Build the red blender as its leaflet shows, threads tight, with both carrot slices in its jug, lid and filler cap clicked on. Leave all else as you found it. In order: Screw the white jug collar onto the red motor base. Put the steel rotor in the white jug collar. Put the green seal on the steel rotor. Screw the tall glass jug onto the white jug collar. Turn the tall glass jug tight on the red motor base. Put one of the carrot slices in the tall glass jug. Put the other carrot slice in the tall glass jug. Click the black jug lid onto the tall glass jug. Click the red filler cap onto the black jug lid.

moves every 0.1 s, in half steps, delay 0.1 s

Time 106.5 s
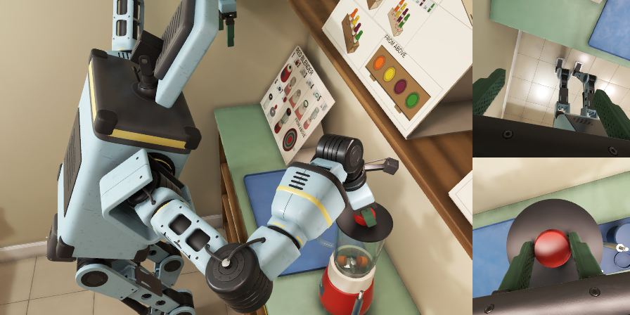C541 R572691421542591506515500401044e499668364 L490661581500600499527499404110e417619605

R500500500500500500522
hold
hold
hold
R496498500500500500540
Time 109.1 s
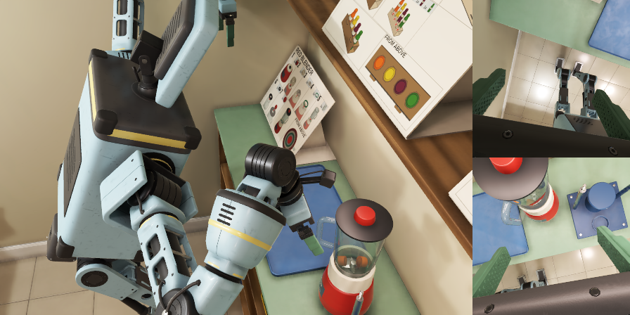C541 R537684404542591506515500401110e477680351 L490661581500600499527499404110e417619605

done
